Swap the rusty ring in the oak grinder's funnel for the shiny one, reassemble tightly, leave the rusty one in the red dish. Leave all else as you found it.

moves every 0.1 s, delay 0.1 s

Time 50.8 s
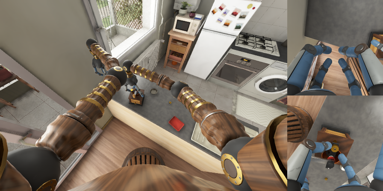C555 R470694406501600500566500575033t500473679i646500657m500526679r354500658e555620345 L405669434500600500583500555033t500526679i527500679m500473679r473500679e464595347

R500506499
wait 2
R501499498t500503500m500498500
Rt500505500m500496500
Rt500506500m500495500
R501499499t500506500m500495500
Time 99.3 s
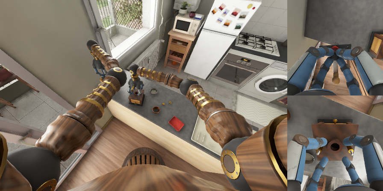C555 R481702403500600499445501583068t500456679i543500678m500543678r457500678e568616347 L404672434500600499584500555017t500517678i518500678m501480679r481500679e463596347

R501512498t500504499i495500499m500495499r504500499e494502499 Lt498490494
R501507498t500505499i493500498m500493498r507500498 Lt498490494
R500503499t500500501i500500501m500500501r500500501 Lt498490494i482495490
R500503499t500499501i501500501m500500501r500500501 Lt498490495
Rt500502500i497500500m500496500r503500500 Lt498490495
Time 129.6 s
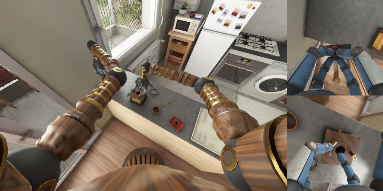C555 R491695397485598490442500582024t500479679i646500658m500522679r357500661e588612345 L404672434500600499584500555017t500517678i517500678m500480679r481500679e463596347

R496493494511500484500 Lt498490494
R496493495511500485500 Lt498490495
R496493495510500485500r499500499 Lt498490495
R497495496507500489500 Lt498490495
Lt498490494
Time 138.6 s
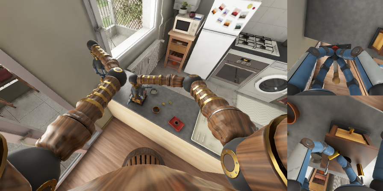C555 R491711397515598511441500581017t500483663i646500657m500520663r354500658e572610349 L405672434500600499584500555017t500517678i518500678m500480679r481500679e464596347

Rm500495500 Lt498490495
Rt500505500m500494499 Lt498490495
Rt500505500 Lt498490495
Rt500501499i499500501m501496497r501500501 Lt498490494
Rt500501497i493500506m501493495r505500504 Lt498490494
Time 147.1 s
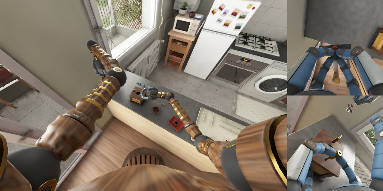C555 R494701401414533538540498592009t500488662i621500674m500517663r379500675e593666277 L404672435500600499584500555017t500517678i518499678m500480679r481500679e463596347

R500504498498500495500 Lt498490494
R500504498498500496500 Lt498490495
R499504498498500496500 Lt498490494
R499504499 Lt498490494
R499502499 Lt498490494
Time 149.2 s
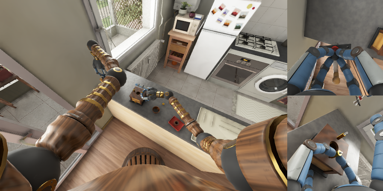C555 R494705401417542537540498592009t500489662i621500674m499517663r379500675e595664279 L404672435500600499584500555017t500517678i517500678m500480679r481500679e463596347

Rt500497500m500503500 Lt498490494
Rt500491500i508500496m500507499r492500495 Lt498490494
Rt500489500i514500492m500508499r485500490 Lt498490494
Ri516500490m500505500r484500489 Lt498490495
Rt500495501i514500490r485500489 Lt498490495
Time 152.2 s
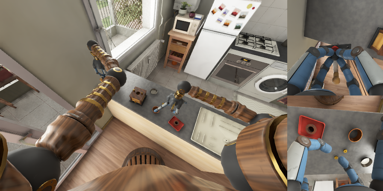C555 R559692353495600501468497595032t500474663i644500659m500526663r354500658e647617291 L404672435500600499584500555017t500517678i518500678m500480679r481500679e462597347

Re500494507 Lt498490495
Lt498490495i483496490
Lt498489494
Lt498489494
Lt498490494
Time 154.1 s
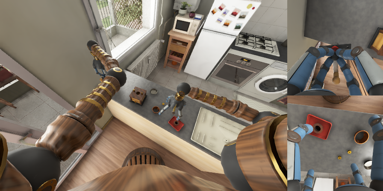C555 R562693350500600500465500594176t500402682i615500677m500597682r385500677e648615292 L404672435500600499584500555017t500517678i517500678m500480679r481500679e462597347

Lt498490495
Lt498489494i483496491
Lt498489494 B498496494
Lt498489494 B493486481
Lt498490494 B487474465
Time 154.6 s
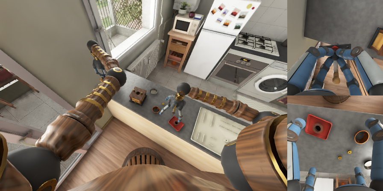C555 R562693350500600500465500594195t500390679i610500679m500609679r390500679e649615292 L404672434500600499584500555017t500517678i518500678m500480679r481500679e463597347

Lt498490494 B482464451
Lt498490494 B478456441
Lt498490494 B476453436
Lt498490494 B476454437
Lt498490494 B478459443
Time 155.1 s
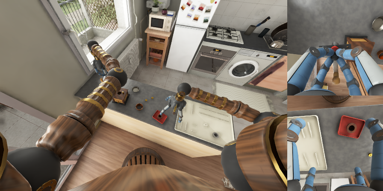C555 R561693349499600500465500594195t500390679i610500679m500609679r390500679e651615287 L404671434500600499584501554017t500517678i518500678m500480679r481500679e467596346

Lt498490494 B482467453
Lt498490494 B488477467
Lt498490494 B495489483
Lt498490494
Lt498490495
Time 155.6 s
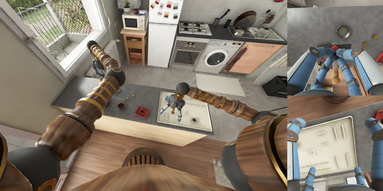C555 R559693351499600500465499594195t500390679i610500679m500609679r390500679e645615295 L402671435499600499584501555017t500517678i518500678m500480679r481501679e458597349

Lt498490495
Lt498490495i483496490
Lt498489494
Lt498489494
Lt498490494
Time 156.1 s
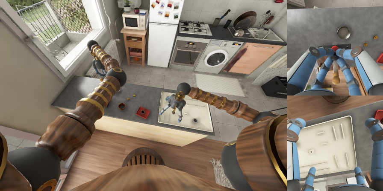C555 R562693350500600500465500594195t500390679i610500679m500609679r390500679e649615292 L405672434500600499584500555017t500517678i517500678m500480679r481500679e463597347

Lt498490494
Lt498490494
L498499499t498490494
L500498498t498490495
R501499498 Lt498490495
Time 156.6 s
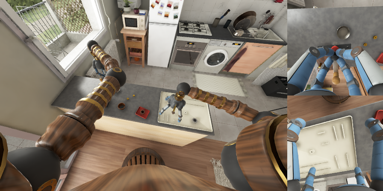C555 R561693350500600500465500594195t500390679i610500679m500609679r390500679e649615292 L404672435500600499584500555017t500517678i517500678m500480679r481500679e462597347

Lt498490495
R500499498 Lt498489494
Lt498489494
Lt498490494
Lt498490494
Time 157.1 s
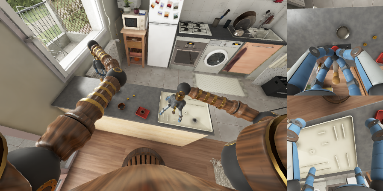C555 R562693350500600500465500594195t500390679i610500679m500609679r390500679e648615292 L404672435500600500584501555017t500517678i517500678m500480679r481500679e462597347

Lt498490494
Lt498490494
Lt498490495
R502500498t500505500i495500500m500496499r504500500 Lt498490495
R509502497t500511500i489500500m500491499r510500500 Lt498490495
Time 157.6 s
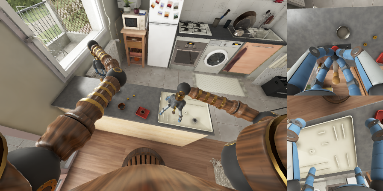C555 R562693350500600500465500594195t500390679i610500679m500609679r390500679e649615292 L404672435500600499584500555017t500517678i517500678m500480679r481500679e462597347

R517505496t500512500i488500500m500489499r512500500 Lt498489494
R526507494t500509500i489500500m500489500r511500500 Lt498489494i483496491
R532509493t500506500i489500500m500488500r511500500 Lt498489494
R535510493t500505500i489500500m500488500r511500500 Lt498489494
R535510493t500505500i489500500m500488500r511500500 Lt498490494
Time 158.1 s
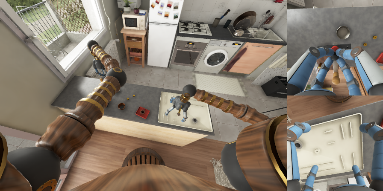C555 R573696348500600500465500594168t500405679i593500679m500593679r406500679e654612283 L404672435500600499584500555017t500517678i518500678m500480679r481500679e463597347

R535510493t500507500i489500500m500488500r511500500 Lt498490494
R534510493t500507500i489500500m500488500r511500500e510489481 Lt498489494
R534509494t500508500i488500500m500488500r511500500 Lt498490494
R535509494t500509500i488500500m500488500r511500500 Lt498490494
R535509493t500509500i488500500m500488500r512500500 Lt498490494
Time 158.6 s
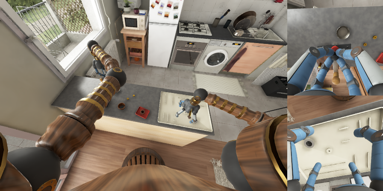C555 R595703345499600500465500593136t500417679i574500679m500573679r425500679e661606266 L404672435500600499584500555017t500517678i518500678m500480679r481500679e462597348

R535510493t500509500i488500500m500488500r512500500 Lt498490494
R534510493t500509500i488500500m500488500r512500500 Lt498490494
R534510493t500510500i488500500m500488500r512500500 Lt498490494
R533509493t500512500i488500500m500488500r512500500 Lt498490494
R529507494t500512500i487500500m500488500r513500500 Lt498490494
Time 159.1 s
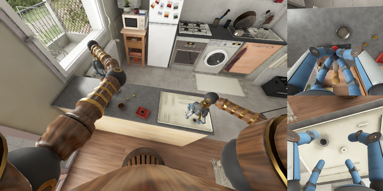C555 R614709342499600500465500594103t500432679i556500679m500555679r443500679e663603255 L404672435500600499584500555017t500517678i518500678m500480679r481500679e462597348

R520505496t500512500i487500500m500488500r513500500 Lt498490495i483496490
R511502497t500512500i494500500m500495500r507500500 Lt498490495
R504500498500500499500t500513500i494500500m500495500r506500500 Lt498490495
Rt500513500r504500500 Lt498489494
Rt500504499i491500498m500491498r509500498 Lt498489494
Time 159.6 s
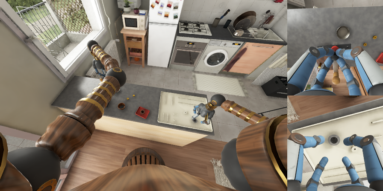C555 R623711341500600500465500594073t500450679i544500679m500543679r456500679e664602253 L404672435500600499584500555017t500517678i517500678m500480679r481501679e462597348

Rt500501500i499500500m500499500r502500500 Lt498490494
R499503498t500502500e500500506 Lt498490494
R499511498 Lt498490494
R500519498t500503500 Lt498490494
R501526498r499500500 Lt498490495
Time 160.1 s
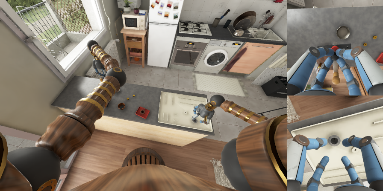C555 R622715341500600500465500593063t500458679i540500679m500541679r460500679e663604254 L404672435500600500584500555017t500517678i517500678m500480679r481500679e462597348

R501528497 Lt498490495
R499525497 Lt498490495
R500520498 Lt498489494
R499517499 Lt498489494
R499512499 Lt498489494
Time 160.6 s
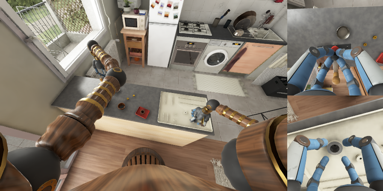C555 R623728340500600499464501593062t500459679i541500679m500541679r459500679e660610254 L404672435500600499584500555017t500517678i517500678m500480679r481501679e462596348

R499505499 Lt498490494
Lt498490494
Lt498490494
Lt498490494
Lt498490495
Lt498490495
R500499499 Lt498490495
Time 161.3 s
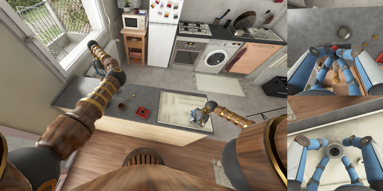C555 R623731340500600500465500594062t500459679i541500679m500541679r459500679e659612255 L404672435500600499584500555017t500517678i517500678m500480679r481500679e462596348

Lt498489494
R500498498 Lt498489494i483496491
Lt498489494
R499499499 Lt498489494
Rt500502500i498500500m500498500r502500500 Lt498489494
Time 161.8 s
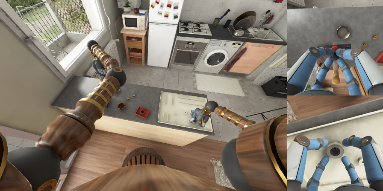C555 R623731340500600500465500594062t500459679i541500679m500541679r459500679e659612255 L404672435500600499584500555017t500517678i518500678m500480679r481500679e462596348

Rt500505500i494500500m500495500r506500500 Lt498489494
Rt500505500 Lt498489494
Rt500505500i494500500m500495500r506500500 Lt498489494
Rt500505500i494500500m500495500r506500500 Lt498489494
Rt500505500i494500500m500495500r506500500 Lt498489494
Rt500505500i497500500m500495500r501500500 Lt498489494
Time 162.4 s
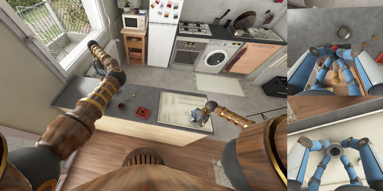C555 R623731340500600500465500594049t500466679i534500679m500535679r466500679e659612255 L404672435500600499584500555017t500517678i518500678m500480679r481500679e462596348

Rt500502499i496500498m500497499r504500498 Lt498489494
Rt500505497i490500495m500491496r510500495 Lt498489494
Rt500509495i485500493m500486493r516500493 Lt498489494
R499498499t500510496i484500493m499485493r517500493 Lt498489494
R499490499t500509496 Lt498489494
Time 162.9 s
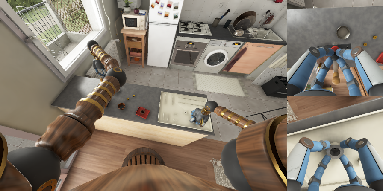C555 R623731340500600500465500594044t500469678i531500679m501532679r468500679e659612255 L404672435500600499584501555017t500517678i518500678m500480679r481500679e462596348

R499479499 Lt498489494
R493472502 Lt498489494
R483469506e504489512 Lt498489494
R471471511e501494522 Lt498489494
R461475517e497501530 Lt498489494
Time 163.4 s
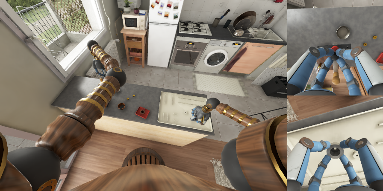C555 R620721342500600500465500594043t500469678i531500679m501532678r469500679e661608255 L404672435500600500584500555017t500517678i518500678m500480679r481500679e462597348

R456478520e493506535 Lt498489494
R455478520e491506537 Lt498489494
R455478519e490506538 Lt498489494
R455478518e488506539 Lt498489494
R455477519e486505541 Lt498489494
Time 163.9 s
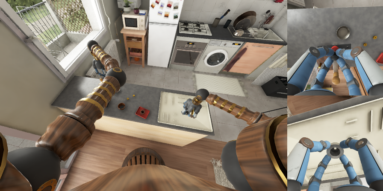C555 R597708352500600500465501594043t500469678i531500679m501532678r469500679e658609272 L404672435500600499584501555017t500517678i518500678m500480679r481500679e462597347

R456477519t500509496i484502493r515499493e484504542 Lt498489494
R455478519e482504542 Lt498489494
R455478519e480503542 Lt498489494
R456477519e478502542 Lt498489494
R457478518e476500542 Lt498489494
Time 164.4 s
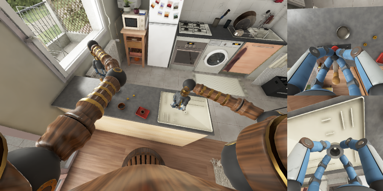C555 R571695364500600500465501594043t500469678i531500679m501532678r469500679e647611298 L404672435500600499584501555017t500517678i518500678m500480679r481500679e462597347

R462481516 Lt498489494
R469484513 Lt498489494
R478488508 Lt498489494
R486492504 Lt498489494
R493496501 Lt498489494
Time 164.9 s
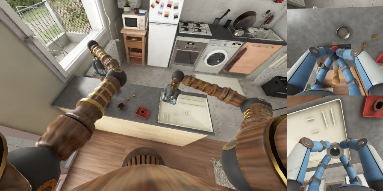C555 R555687372500600499465501594043t500469678i531500679m501532678r469500679e639611311 L405672434500600499584500555017t500517678i518500678m500480679r481500679e463597347

Lt498489494
Lt498489494
Lt498489494
Lt498489494i483496490
Lt498489494 B502505506
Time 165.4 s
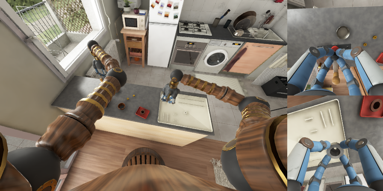C555 R553687372500600500465500594043t500469678i531500679m501532678r469500679e638611312 L404672434500600499584501555017t500517678i518500678m500480679r481500679e463597347

Lt498489494 B506515521
Lt498489494 B511528538
Lt498489494 B515539551
Lt498489494 B518547561
Lt498489494 B519550566
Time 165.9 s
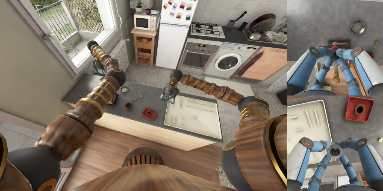C555 R551687373499600500465500594043t500469678i531500679m500532678r469500679e633611314 L402671435499600500584501554017t500517678i517500678m500480679r481501679e457597348

Lt498489494 B519549564
Lt498489494 B516544557
Lt498489494 B512534546
Lt498489494 B508522532
Lt498489494 B504510516
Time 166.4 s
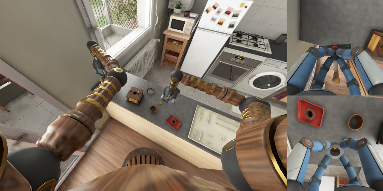C555 R555687371501600499465501594043t500469678i531500679m500532678r469500679e642611310 L406673433501600499584500555017t500517678i517500678m500480679r481500679e467597345

Lt498489494
Lt498489494
Lt498489494
Lt498489494
Lt498489494i483496491
